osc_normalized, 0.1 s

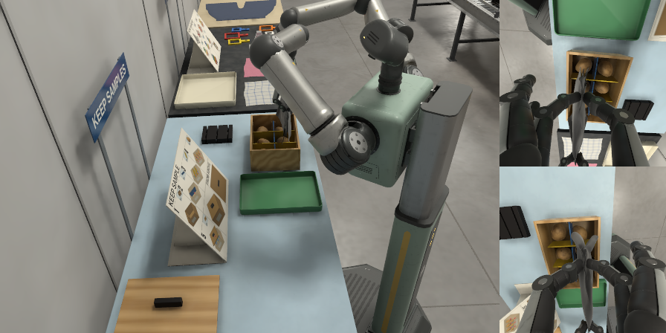R 555 -209 262, 1 1 -100, -81 -59 -1, 0, tips 0 -6 142, 23 78 145, 0 11 144, -23 89 140. L 452 -65 263, 1 -1 -100, 81 59 0, 0, tips 0 9 143, 23 -77 145, 0 -9 144, -23 -77 145. Base. Camera -295 1126 1052, 50 -62 -60, -81 -59 -5

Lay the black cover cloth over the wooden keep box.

[-0.034, -0.017, -0.060, 0.000, 0.000, 0.000, 1.00, 0.000, 0.000, 0.000, 0.000, 0.000, 0.000, 0.000, 0.000, 0.000, 0.000, 0.000, 0.000, -0.031, -0.013, -0.062, -0.001, -0.001, -0.005, 1.00, 0.000, 0.000, 0.000, 0.000, 0.000, 0.000, 0.000, 0.000, 0.000, 0.000, 0.000, 0.000, 0.000, 0.000, 0.000]
